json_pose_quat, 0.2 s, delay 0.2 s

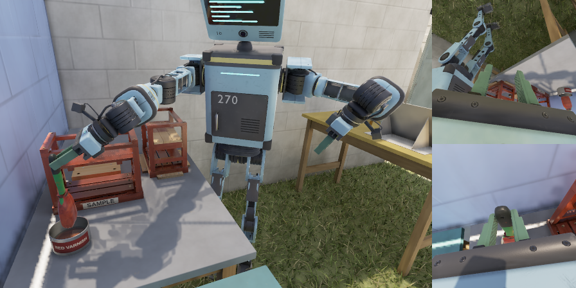R 750 -373 1094, 48 -70 -53, -82 -57 1, 26. L 417 330 1100, -22 -43 -88, 90 -44 -1, 42. Base. Camera 1234 171 1402, -90 -21 -37, -24 97 4
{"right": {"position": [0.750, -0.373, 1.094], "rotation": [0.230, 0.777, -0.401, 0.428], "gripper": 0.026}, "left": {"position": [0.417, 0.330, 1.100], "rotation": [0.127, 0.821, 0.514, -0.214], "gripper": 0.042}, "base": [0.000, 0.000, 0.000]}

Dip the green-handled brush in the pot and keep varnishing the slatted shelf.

{"right": {"position": [0.750, -0.373, 1.098], "rotation": [0.229, 0.777, -0.401, 0.428], "gripper": 0.000}}
